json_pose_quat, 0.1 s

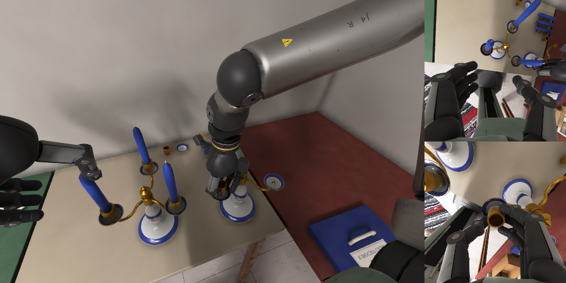R 392 -151 212, -1 1 -100, 54 -84 -1, 23, tips 0 -19 145, 23 16 146, 0 22 147, -23 11 145. L 351 121 402, 32 -13 -94, 9 -98 17, 64, tips 0 42 145, 23 -40 147, 0 -40 147, -23 -40 147. Base. Camera 132 -29 620, 71 -25 -66, -34 -94 0
{"right": {"position": [0.392, -0.151, 0.212], "rotation": [0.005, -0.960, -0.280, 0.004], "gripper": 0.023, "thumb": [0.000, -0.019, 0.145], "index": [0.023, 0.016, 0.146], "middle": [0.000, 0.022, 0.147], "ring": [-0.023, 0.011, 0.145]}, "left": {"position": [0.351, 0.121, 0.402], "rotation": [0.075, 0.983, 0.060, 0.157], "gripper": 0.064, "thumb": [0.000, 0.042, 0.145], "index": [0.023, -0.040, 0.147], "middle": [0.000, -0.040, 0.147], "ring": [-0.023, -0.040, 0.147]}, "base": [0.000, 0.000, 0.000]}

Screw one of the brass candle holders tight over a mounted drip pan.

{"right": {"position": [0.393, -0.148, 0.212], "rotation": [0.007, -0.999, -0.039, 0.005], "gripper": 0.009, "thumb": [0.000, -0.004, 0.139], "index": [0.023, 0.009, 0.144], "middle": [0.000, 0.011, 0.144], "ring": [-0.023, 0.009, 0.144]}, "left": {"middle": [0.000, -0.041, 0.147], "ring": [-0.023, -0.039, 0.147]}}
